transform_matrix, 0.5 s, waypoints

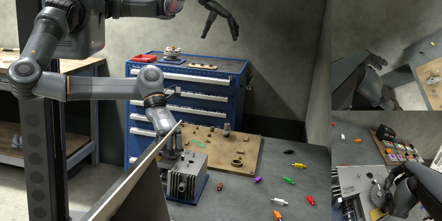R 469 -507 87, 5 -3 -100, 47 -88 5, 0, tips 12 35 107, 25 55 110, 6 45 64, -13 42 57. L 606 -11 363, 0 0 -100, -100 0 0, 96, tips 17 13 122, 29 -106 123, 6 -107 125, -18 -107 121. Base. Camera 522 -1418 522, -7 95 -32, 99 9 4
right matrix: 0.881 0.470 0.050 0.469 0.471 -0.881 -0.029 -0.507 0.030 0.049 -0.998 0.087; gripper: 0.000; thumb: 0.012 0.035 0.107; index: 0.025 0.055 0.110; middle: 0.006 0.045 0.064; ring: -0.013 0.042 0.057
left matrix: 0.000 -1.000 0.000 0.606 -1.000 0.000 -0.001 -0.011 0.001 0.000 -1.000 0.363; gripper: 0.096; thumb: 0.017 0.013 0.122; index: 0.029 -0.106 0.123; middle: 0.006 -0.107 0.125; ring: -0.018 -0.107 0.121
base: 0.000 0.000 0.000

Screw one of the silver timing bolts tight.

right matrix: 0.858 0.511 0.047 0.469 0.513 -0.858 -0.030 -0.510 0.025 0.050 -0.998 0.088; gripper: 0.004; thumb: 0.013 0.031 0.107; index: 0.025 0.059 0.109; middle: 0.006 0.044 0.064
left matrix: 0.000 -1.000 -0.001 0.606 -1.000 0.000 0.000 -0.012 0.000 0.001 -1.000 0.363
base: 0.000 0.000 -0.001
